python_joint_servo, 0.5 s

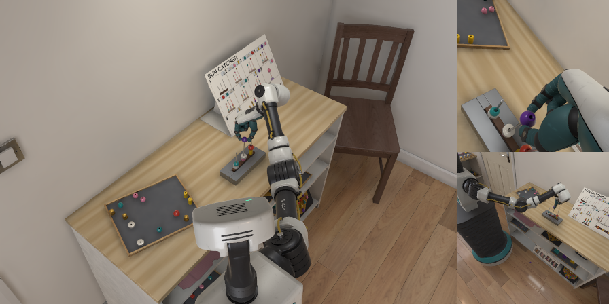R joints 67 49 52 63 -105 -49, 525 -555 960, -8 11 -99, 83 56 0, 10, tips 15 29 124, 15 63 126, 7 45 63, -10 42 56, -22 42 51. Torso joints 257. Base. Camera -230 302 2063, 49 -50 -72, -71 -70 0
arm.servo_j([1.176, 0.857, 0.900, 1.092, -1.839, -0.856])
arm.gripper.move(0.010)
arm.move_thumb(0.015, 0.029, 0.124)
arm.move_index(0.015, 0.063, 0.126)
arm.move_middle(0.007, 0.045, 0.063)
arm.move_ring(-0.010, 0.042, 0.056)
arm.move_little(-0.022, 0.042, 0.051)
torso.move(0.257)
base.move(0.000, 0.000, 0.000)

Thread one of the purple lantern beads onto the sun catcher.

arm.servo_j([1.090, 0.857, 0.894, 1.125, -1.767, -0.890])
arm.gripper.move(0.000)
arm.move_thumb(0.016, 0.038, 0.122)
arm.move_index(0.017, 0.055, 0.123)
arm.move_little(-0.021, 0.042, 0.051)
